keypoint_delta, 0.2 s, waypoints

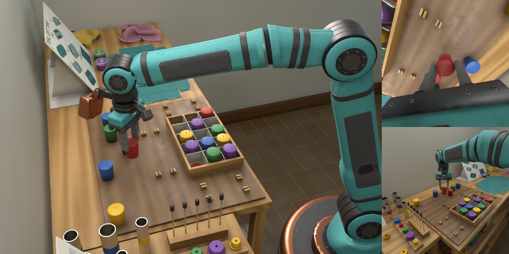R -184 720 890, 0 100 0, -46 0 -89, 42. Camera 827, -1 60 80, 100 1 0

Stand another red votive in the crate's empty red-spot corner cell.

R548469497498501497502501505
